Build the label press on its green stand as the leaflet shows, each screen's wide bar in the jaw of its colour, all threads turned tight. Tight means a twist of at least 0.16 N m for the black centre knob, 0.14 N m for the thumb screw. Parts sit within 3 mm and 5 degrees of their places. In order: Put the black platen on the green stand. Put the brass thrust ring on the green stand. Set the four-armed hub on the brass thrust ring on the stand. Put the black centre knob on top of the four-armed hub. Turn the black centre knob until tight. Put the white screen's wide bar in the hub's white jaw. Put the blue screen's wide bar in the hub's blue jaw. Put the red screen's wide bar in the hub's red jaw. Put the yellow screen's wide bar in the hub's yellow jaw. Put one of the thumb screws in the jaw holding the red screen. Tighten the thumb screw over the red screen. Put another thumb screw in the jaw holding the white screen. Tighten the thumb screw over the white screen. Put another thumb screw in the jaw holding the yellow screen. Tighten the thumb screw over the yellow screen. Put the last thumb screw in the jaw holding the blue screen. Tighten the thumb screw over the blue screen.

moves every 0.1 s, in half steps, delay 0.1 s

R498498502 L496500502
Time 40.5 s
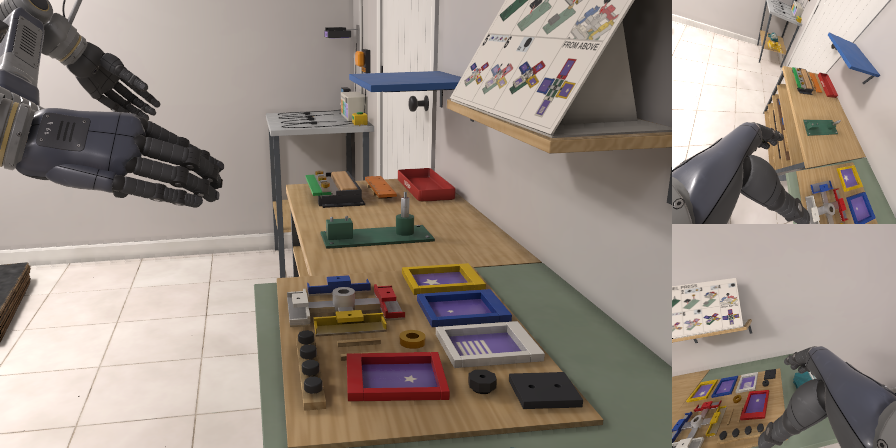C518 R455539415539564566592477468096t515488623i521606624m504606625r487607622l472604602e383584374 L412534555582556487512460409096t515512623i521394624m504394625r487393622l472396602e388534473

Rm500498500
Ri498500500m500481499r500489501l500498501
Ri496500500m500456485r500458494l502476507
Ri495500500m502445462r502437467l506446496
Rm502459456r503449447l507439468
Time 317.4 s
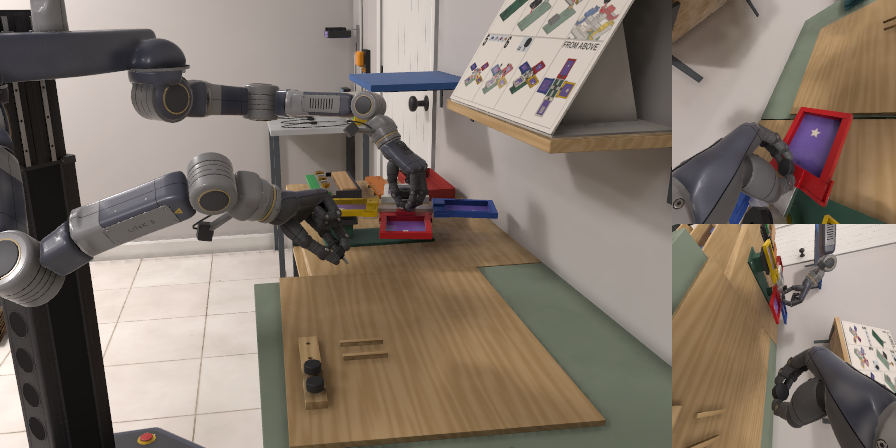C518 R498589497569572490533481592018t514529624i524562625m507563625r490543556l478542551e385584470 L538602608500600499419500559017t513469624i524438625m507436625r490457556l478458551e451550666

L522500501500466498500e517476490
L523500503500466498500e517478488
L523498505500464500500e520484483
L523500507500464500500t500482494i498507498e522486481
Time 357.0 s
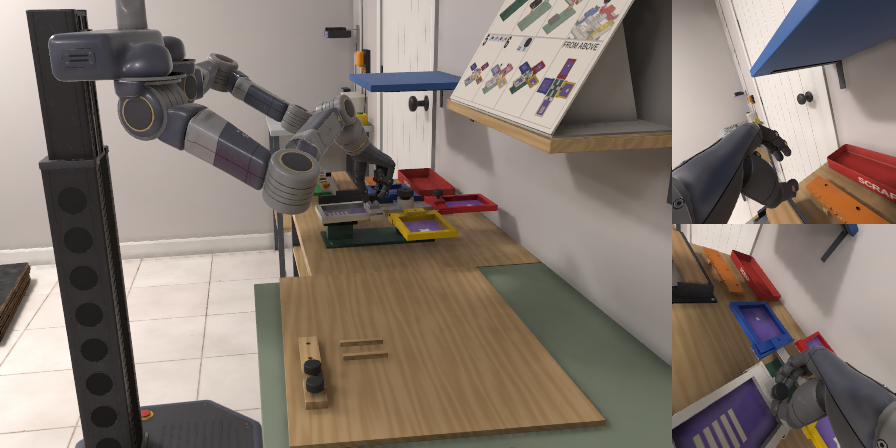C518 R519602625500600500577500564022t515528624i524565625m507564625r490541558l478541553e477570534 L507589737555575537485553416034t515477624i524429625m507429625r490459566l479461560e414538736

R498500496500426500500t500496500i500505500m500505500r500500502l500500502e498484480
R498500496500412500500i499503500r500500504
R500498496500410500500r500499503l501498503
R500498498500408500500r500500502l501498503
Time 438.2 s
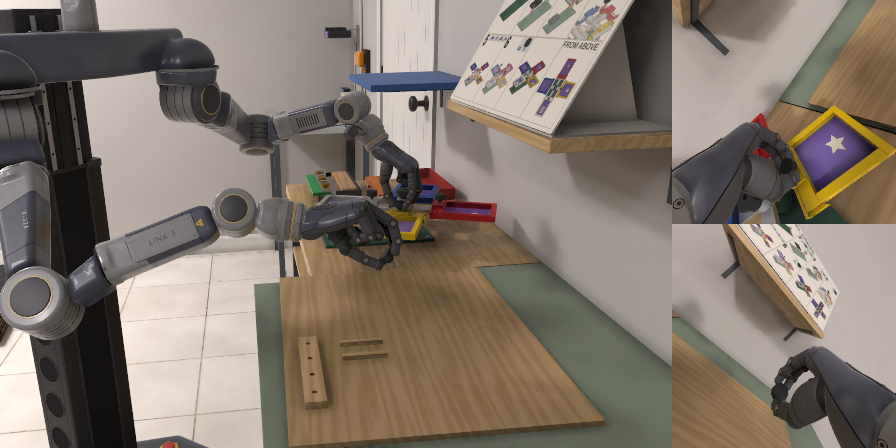C518 R517588490569572492572432510019t514528624i524562626m506562625r490543556l478542551e393596466 L533601609500600500406500534015t522469624i524437625m506440624r490457556l478458551e447571662

L498498496500460500500t489475490i498513496m500508497e514498496
L498498496500452500500t489477491i498512496m500507497
L498498498500456500500t491478491
Rt502508498i499496499m499497499 L498498498500472500500t493479492i498511496
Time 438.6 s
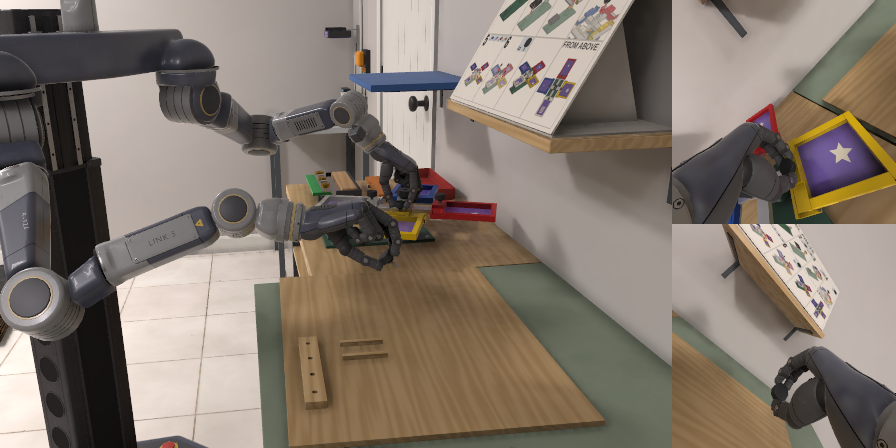C518 R516588489569572492572432510019t514528624i524562626m506562625r490543556l478542551e393596466 L533601609500600500400500503017t515469624i525438625m505437625r490457556l478458551e450572660

Lt496480493i498510497
Li498509497
hold
hold
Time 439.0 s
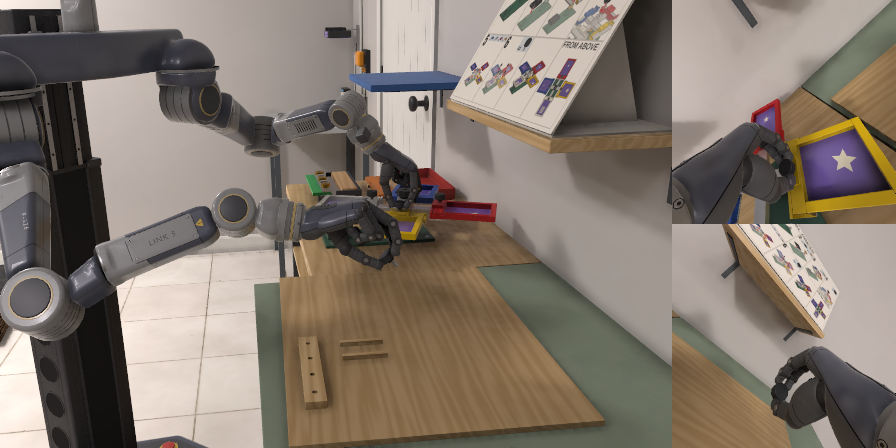C518 R516588489569572492572432510019t515529624i524563626m505562625r490543556l478542551e393596466 L533601609500600500400500498017t514469624i524438625m505437625r490457556l478458551e451572660

L502498500500496500500
L504498500500490500500
Rt501509498i499495498m500496499 L510498499500484500500
L516498498502478500500
Rt501510497i499493498m500495498 L520498498502472500500
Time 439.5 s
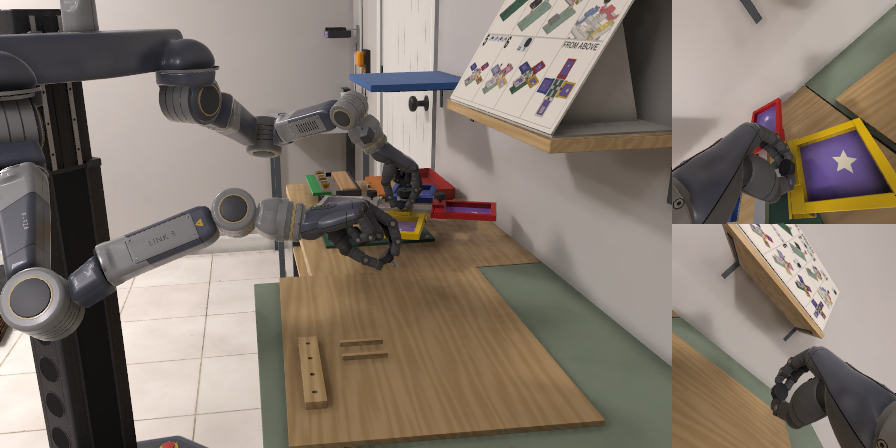C518 R516588489569572492572432510018t515529624i524563625m505562625r490543556l478542551e393596466 L535601608500600500401500489017t514470624i524438625m505437625r490457556l478458551e455572658

Rt501511497 L522498499500468500500t498480493e538490481
L520498502500470500500
L516500502500474500500
L512498501500482500500
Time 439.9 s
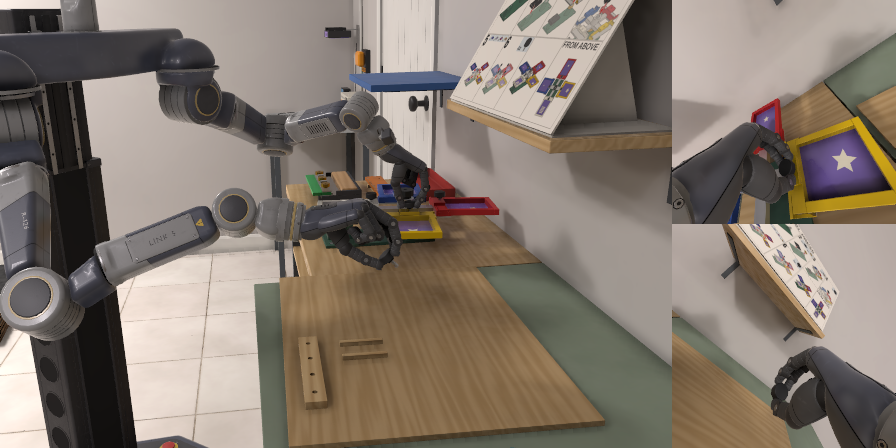C518 R517588489569572492572432510018t515529624i524562625m505561625r490543556l478542551e393596466 L540601608500600500406500467017t514470624i524438625m505437625r490457556l478458551e462570654

Rt501512497 L506498501500488500500
Ri498493498m501495498
hold
Lt499480493
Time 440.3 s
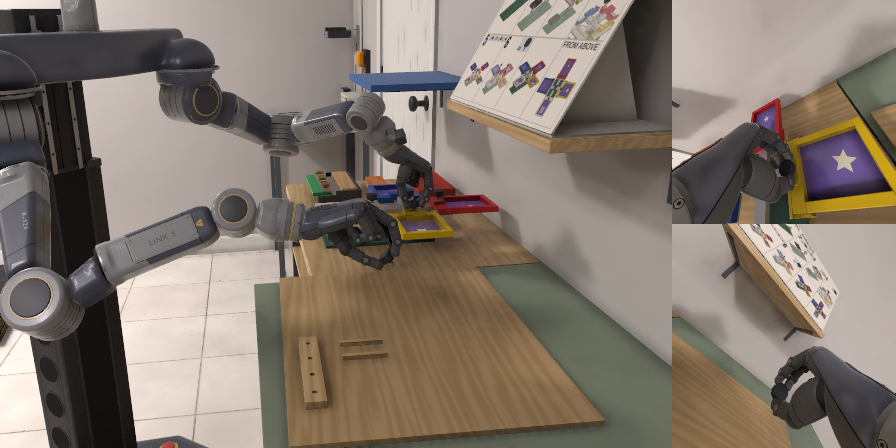C518 R517588489569572492572432510018t515529624i524562625m506561625r490543556l478542551e393596466 L541601608499600500409500460017t514470624i524438625m505437625r490457556l478458551e464570653

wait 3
Lt499485495i498506498m500507497
Lt500495498i499502499m500502499
Lt500501500i500499500m500499500
Lt500502500i500498500m500498500
Lt499503500i500497500m500496500
Lt499503500i500496500m500496500
Lt500506500i500493500m500494500r500502504l500501504
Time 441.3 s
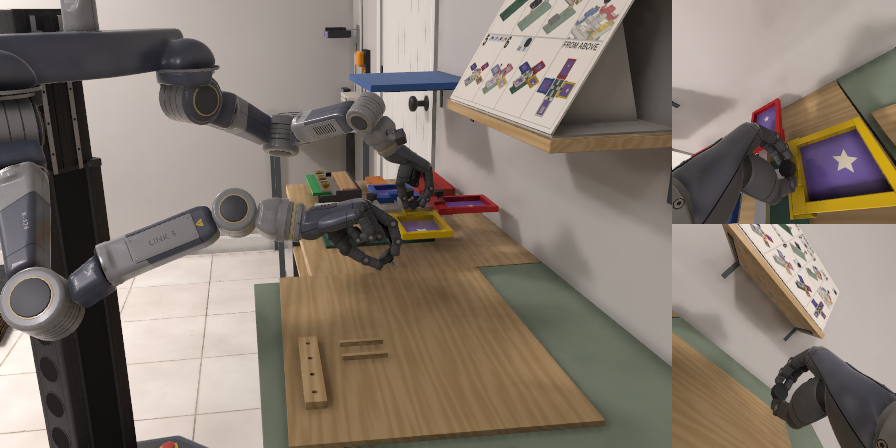C518 R517588489569572492572432510018t515529624i524562625m506561625r490543556l478542551e393596466 L541601608499600500408500460024t515473624i524435625m505434625r490457556l478458551e464570653

Lt500504500m501496500r500501504l500501503
Lm501497500r500502507l501502506
L498498498l500500503
Lr500500503l500500503
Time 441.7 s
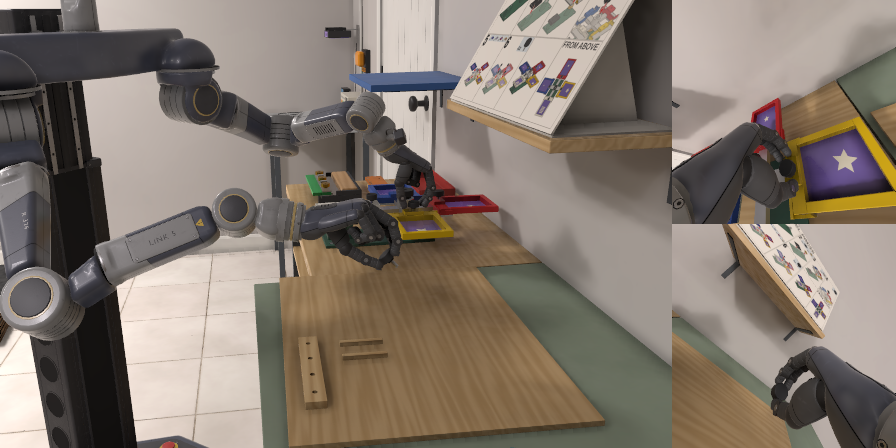C518 R517588489569572492572432510018t515529624i524562625m506561625r490543556l478542551e393596466 L541601608499600500408500460034t514478624i524429625m506429625r490459562l478460556e464570653

L498496498r500500502l500500502
L498494498t501500500r500500502
L498486500
L498478500r500500502l501500501
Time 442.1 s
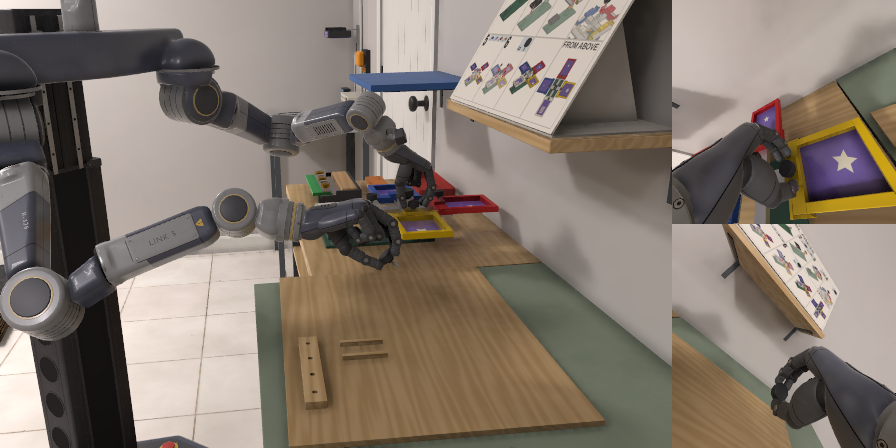C518 R517588489569572492572432510018t515529624i524562625m506561625r490543556l478542551e393596466 L542601608499600500408499460034t515478624i524429625m506429625r490459565l478460558e464570653

L496468498
L496462498
L498462500l500501501e512476503
L498466500
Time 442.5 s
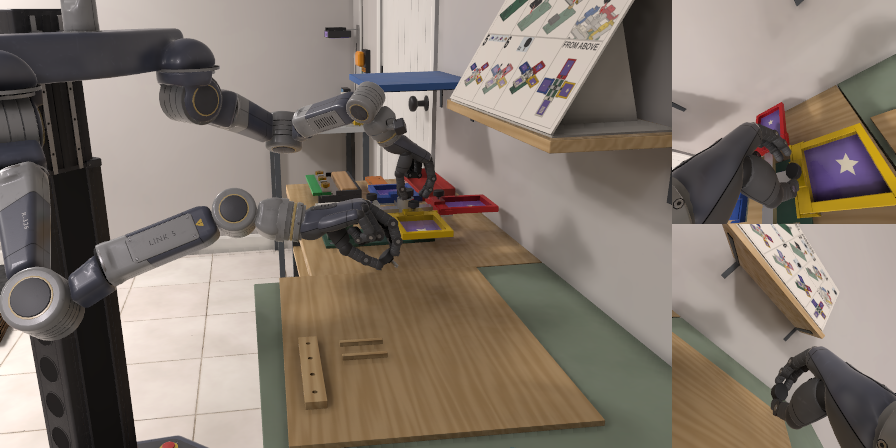C518 R517588489569572492572432510018t515529624i524562625m506561625r490543556l478542551e393596466 L541594608499600500408499460034t515478624i524429625m506429625r490459566l479460559e466566653

L498478500
L498488500
hold
hold
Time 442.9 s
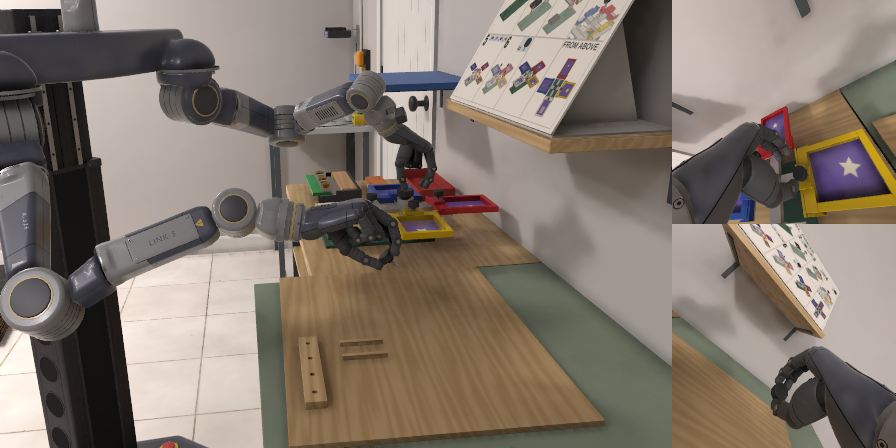C518 R517588489569572492572432510018t515529624i524562625m506561625r490543556l478542551e393596466 L542590608499600500408500460034t515478624i524429625m506429625r490459566l479461560e467564653

L496498498
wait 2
B498500506
B495501516
B491502527
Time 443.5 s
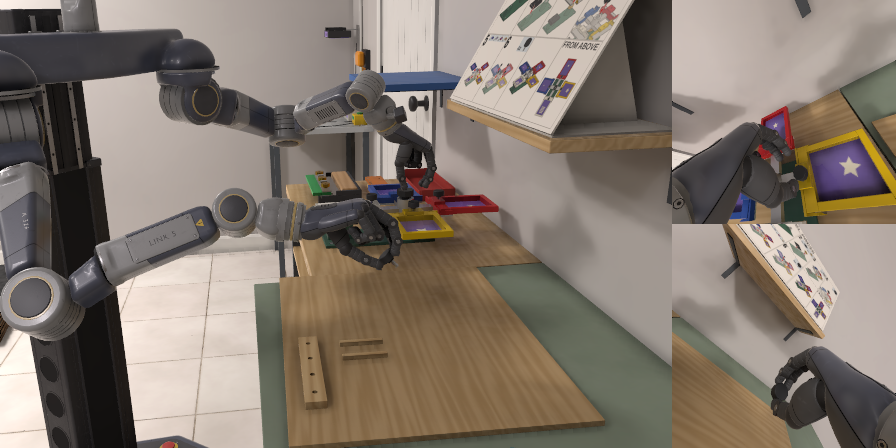C518 R517588491569572493572432511018t515529624i524562625m506561625r490543556l478542551e394596467 L541590610499600500409499459034t515478624i524429625m506429625r490459566l479461560e464564656

B487503537
B484503547
B481504556
B479504563
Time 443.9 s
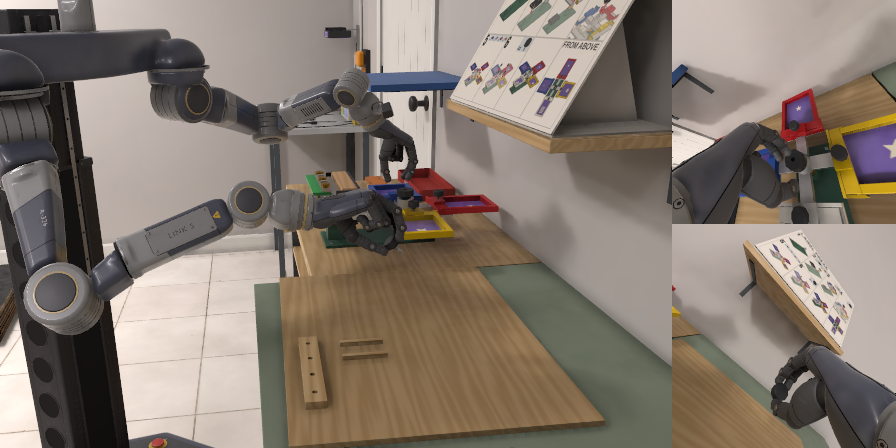C518 R520588513569572501570432520018t515529624i524562625m506561625r490543556l478542551e402596474 L529590634499600500415499448034t515478624i524429625m506429625r490459566l479461560e446564671

B477504569
B475504574
B474504577
B473504579
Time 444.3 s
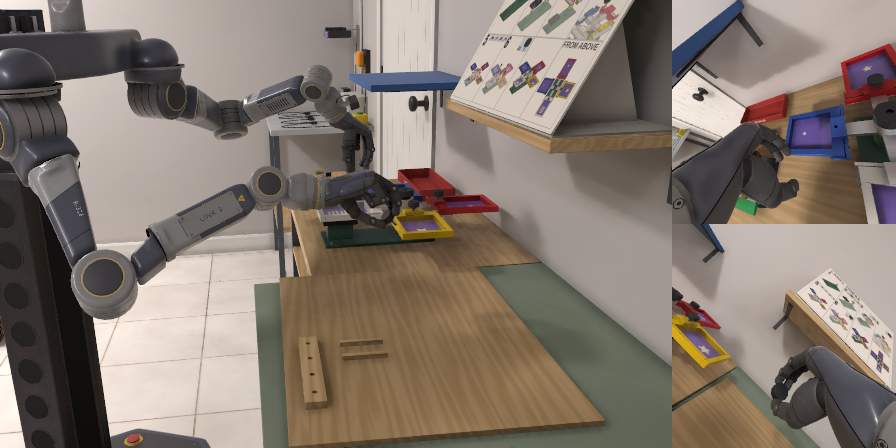C518 R520588551568572516565432535018t515529624i524562625m506561625r490543556l478542551e413596489 L503590672499600500427499431034t515478624i524429625m506429625r490459566l479461560e412564690

B473505579
B474505577
B476504574
B477504569
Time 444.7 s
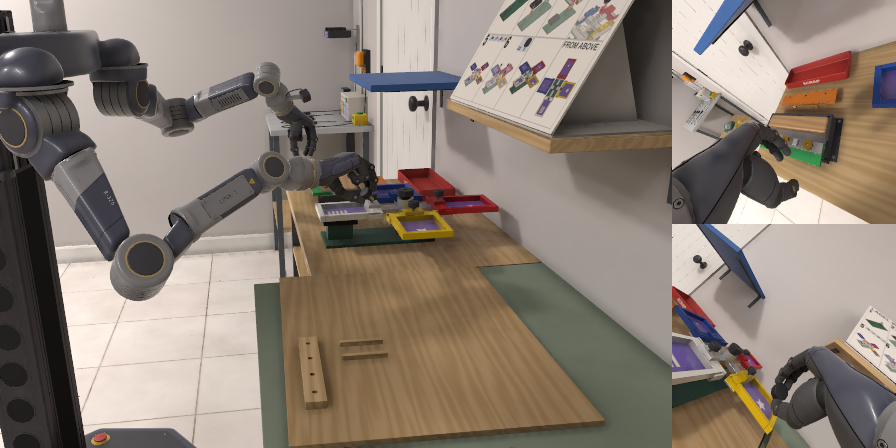C518 R509588593562572531555432549018t515529624i524562625m506561625r490543556l478542551e420596506 L464590705500600500446499416034t515478624i524429625m506429625r490459566l479461560e373564702

B479504562
B481503554
B484503546
B488503537
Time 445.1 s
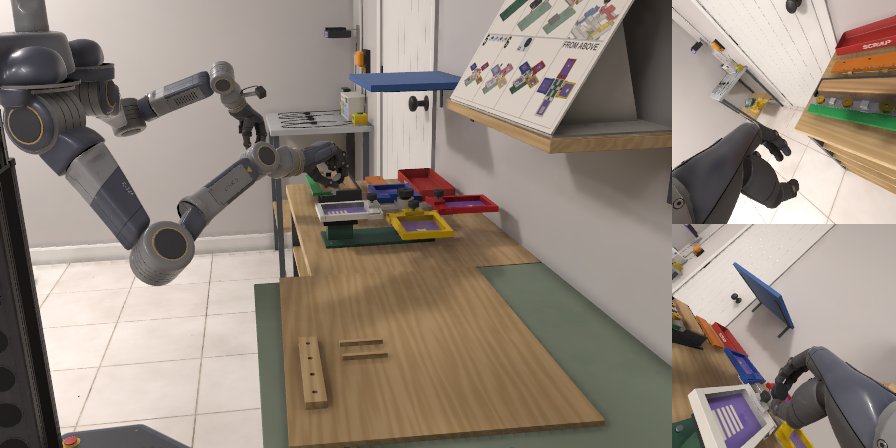C518 R495588622555572542545432558018t515529624i524562625m506561625r490543556l478542551e423596519 L431590724500600499462499408034t515478624i524429625m506429625r490459566l479461560e343564705

B492502526
B495501515
B500500507
B507499510
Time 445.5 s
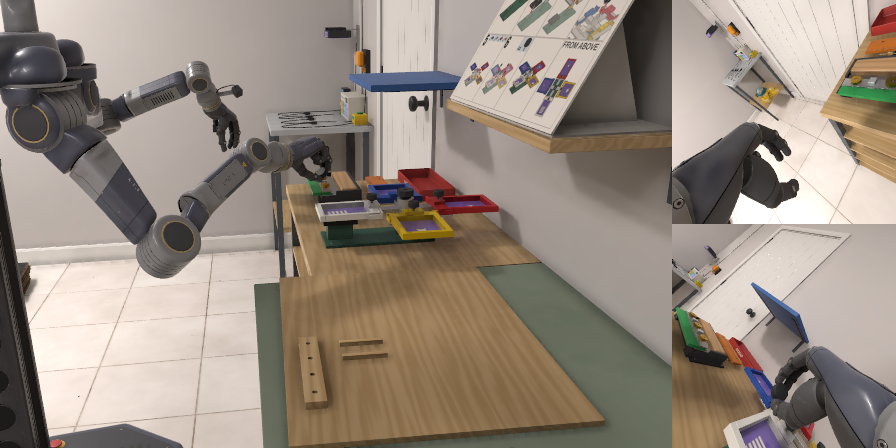C518 R489588632552572546541432561018t515529624i524562625m506561625r490543556l478542551e424596524 L417590730500600499468499405034t515478624i524429625m506429625r490459566l479461560e334564705

B516498523
B524497538
B532496551
B538496560
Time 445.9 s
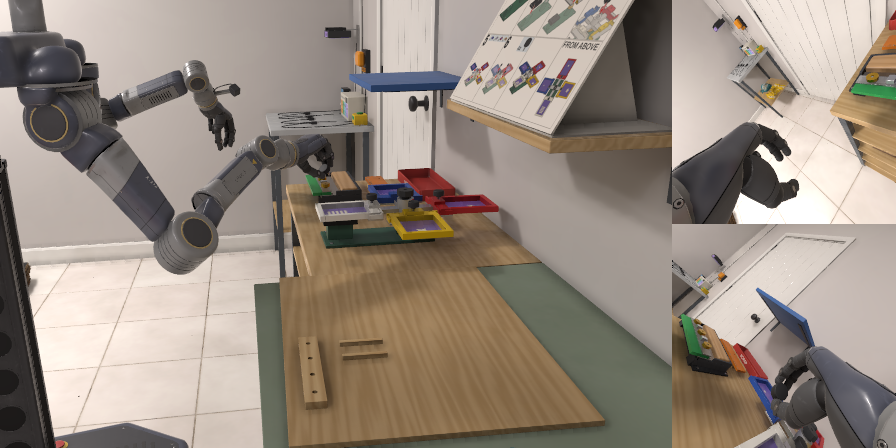C518 R491588645548572550535432564018t515529624i524562625m506561625r490543556l478542551e438596535 L412590737500600500476500403034t515478624i524429625m506429625r490459566l479461560e331564705

B543496567
B546496572
B547496574
B546496572
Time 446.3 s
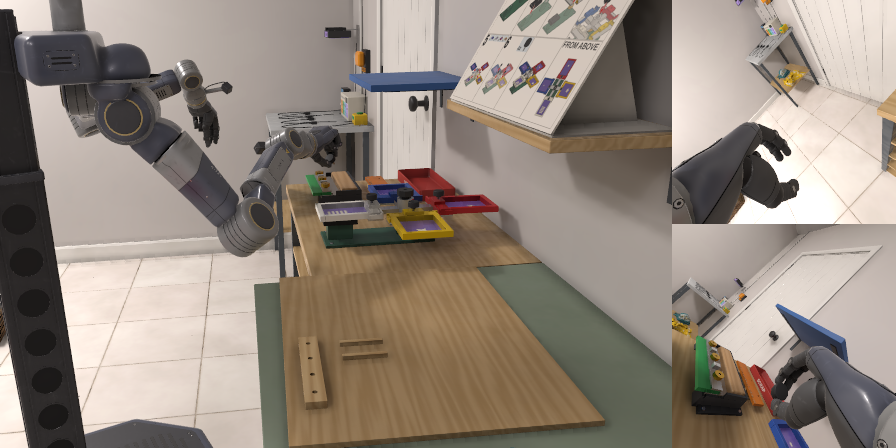C518 R493588679537572559522432570018t515529624i524562625m506561625r490543556l478542551e465596561 L396590753500600500497500400034t515478624i524429625m506429625r490459566l479461560e323564705

B543496568
B538496561
B532496551
B525497539
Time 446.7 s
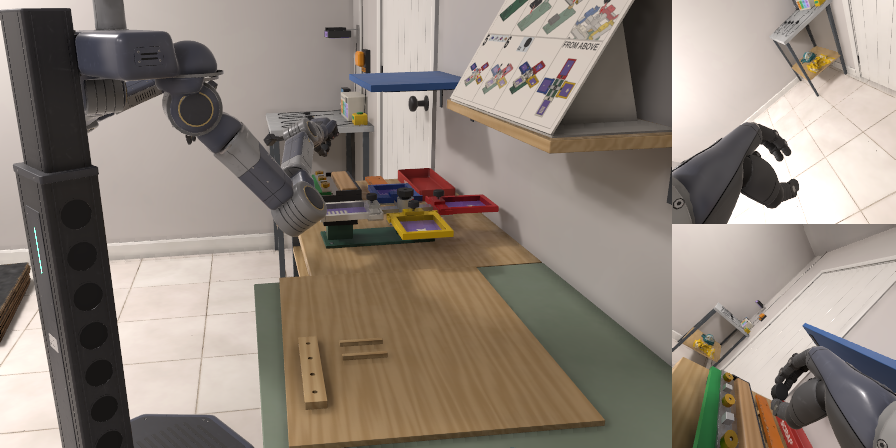C518 R488588712525572565507432573018t515529624i524562625m506561625r490543556l478542551e482596588 L379590765500600499517499401034t515478624i524429625m506429625r490459566l479461560e316564703

B516498526
B507499512
hold
hold
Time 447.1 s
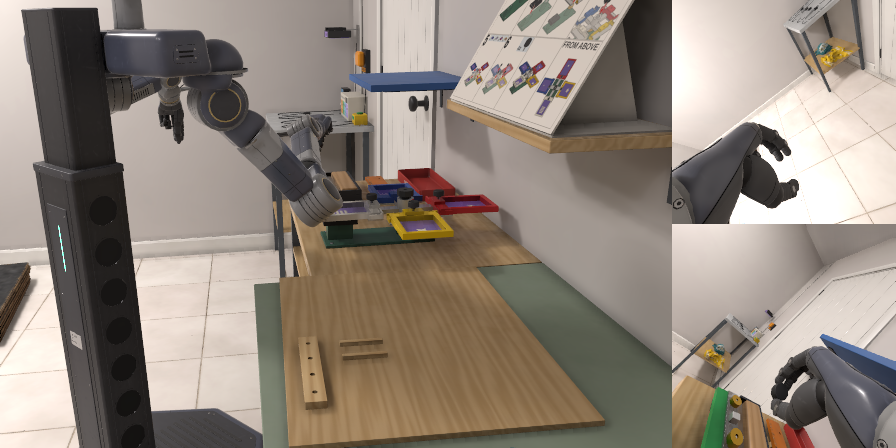C518 R485588722520572566503432573018t515529624i524562625m506561625r490543556l478542551e486596596 L372590768500600499523499403034t515478624i524429625m506429625r490459566l479461560e314564702

hold
hold
hold
hold
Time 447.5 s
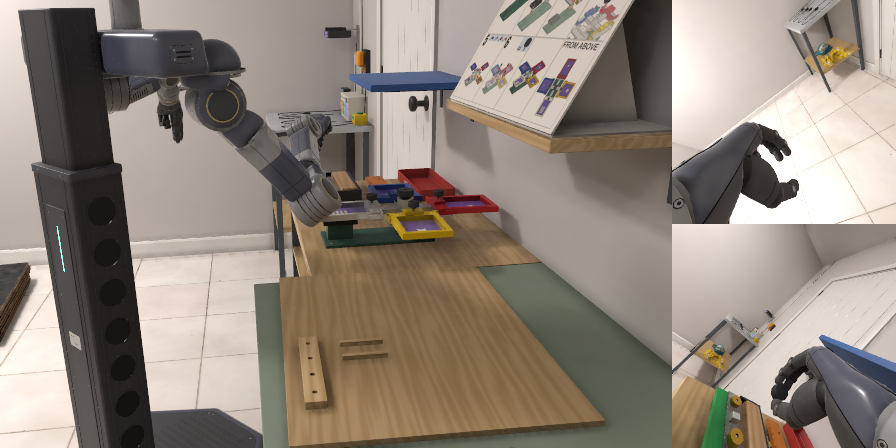C518 R485588722520572566503432573018t515529624i524562625m506561625r490543556l478542551e486596596 L372590767500600499523499403034t515478624i524429625m506429625r490459566l479461560e315564702

hold
hold
hold
R507498489498498500500t500512497i500493498m499495499
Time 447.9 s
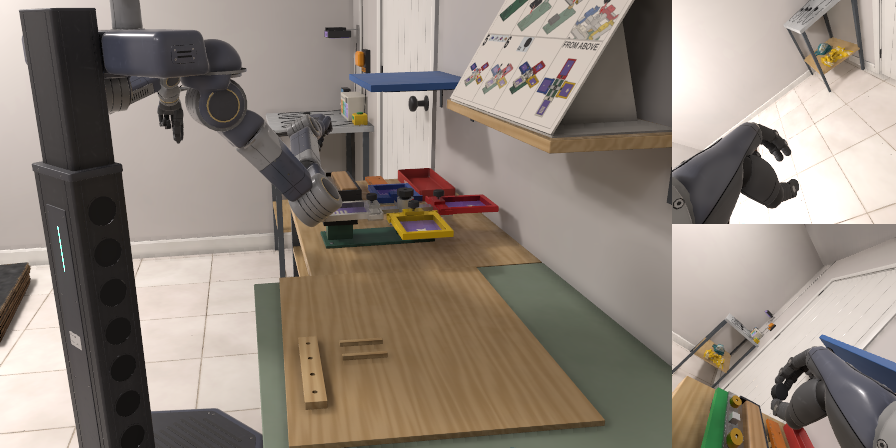C518 R485588722520572566503432573018t515529624i524562625m506561625r490543556l478542551e486596596 L372590767500600499523500403034t515478624i524429625m506429625r490459566l479461560e315564702

R515496478494494501500
R527494460490490499500
R535494443486486498500
R546494430482484498500
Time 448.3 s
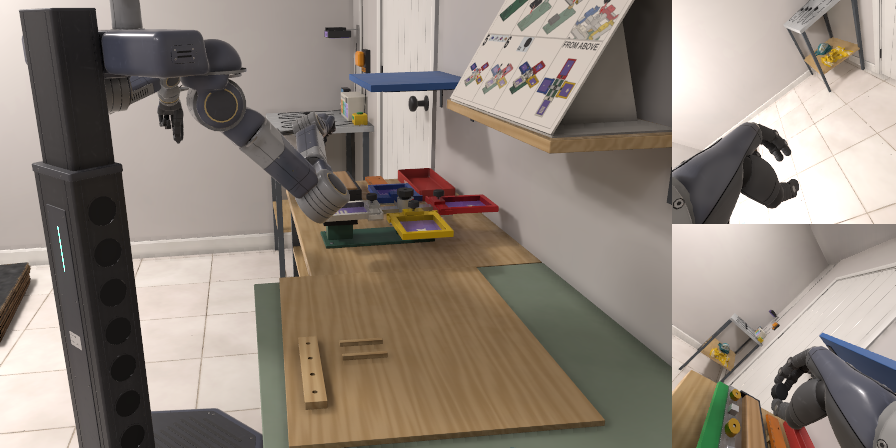C518 R489588716517575563498436577018t515529624i525562625m506562626r490543556l478542551e495589588 L372590768500600499523499403034t515478624i524429625m506429625r490459566l479461560e315564702

R553494421478480499500
R556496415476480499500
R560498414476480499500e540412429
R558496416476480501500e513454444
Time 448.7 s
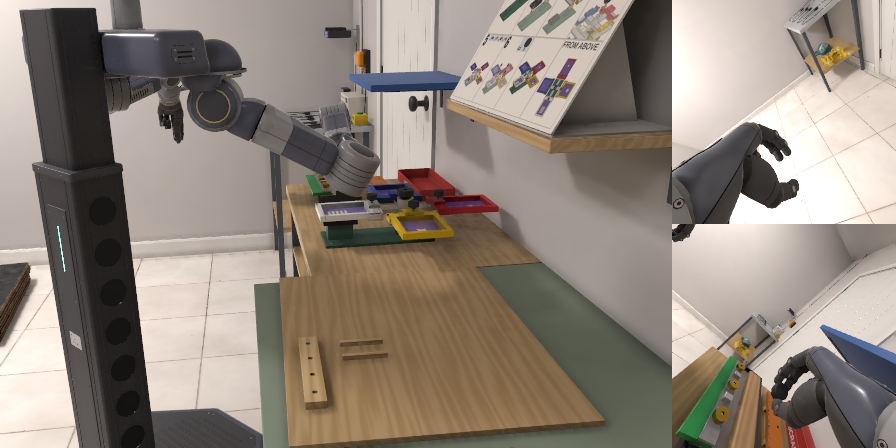C518 R500588699511585552486449585018t514529624i525562625m506561626r490543556l478542551e509568571 L372590767500600499523499403034t515478624i524429625m506429625r490459566l479461560e315564702

R554494417476478501500e503474455
R554496417476478499500e502478464
R555496419478478499500t502512497i498493498e501482472
R555496419478478499500e502480480
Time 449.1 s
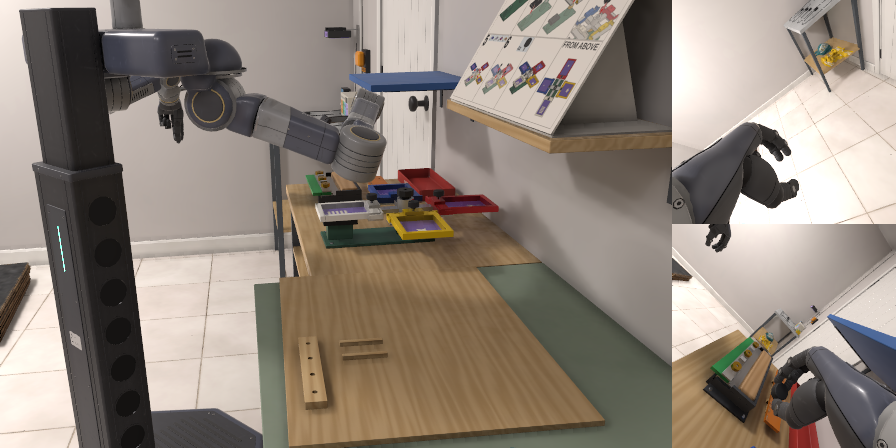C518 R512587680505593538472465589018t514529624i525562625m506561626r490543556l478542551e509563562 L372590767500600499523499403034t515478624i524429625m506429625r490459566l479461560e315564702

R554498417476478499500e504474485
R553502419476480499500e507470493
R553506421476480499500e508470499
R553516421476480499500e506476503
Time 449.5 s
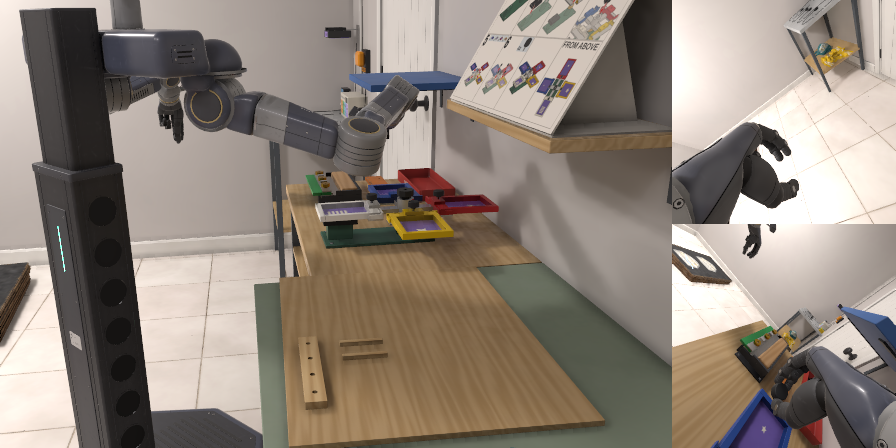C518 R524588662501598522458480589018t515529624i525562626m506561626r490543556l478542551e510557559 L372590767500600499523500403034t515478624i524429625m506429625r490459566l479461560e315564702

R551526423476480499500e507478507
R546530432478480499500e505482509
R537530443482484498500e506488513
R525524459486490498500e503494510
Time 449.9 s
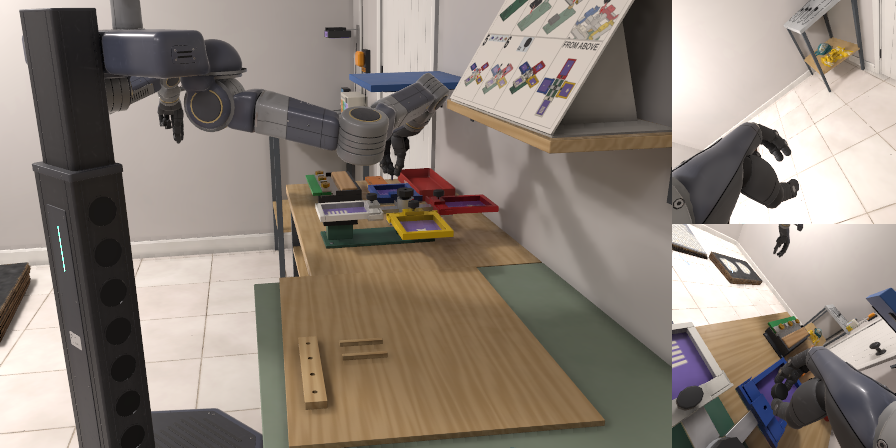C518 R535593646499600506445495583018t515529624i525562626m506561626r490543556l478542551e511554560 L372590767500600499523500403034t515478624i524429625m506429625r490459566l479461560e315564702

R515514474492492499500e503494510
R506506487496496500500
hold
hold
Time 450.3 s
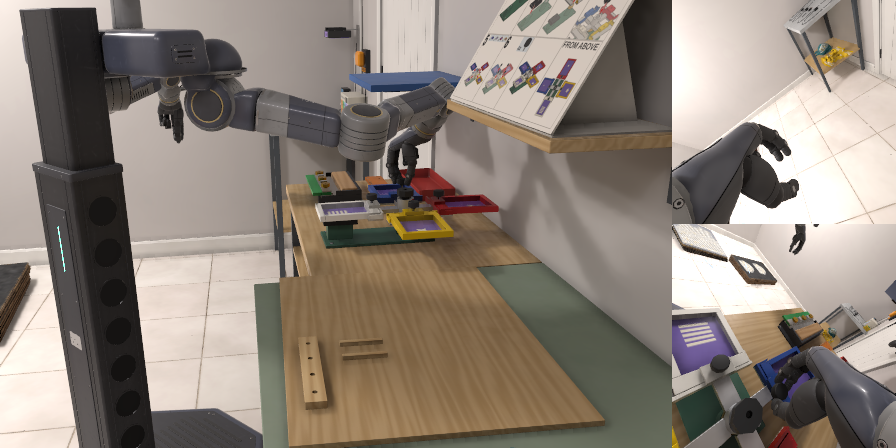C518 R538596641499600500441499581018t515529624i525562626m506561626r490543556l478542551e511553561 L372590767500600500523500403034t515478624i524429625m506429625r490459566l479461560e315564702

hold
R498498498500500498500
hold
R498504500
R498508500
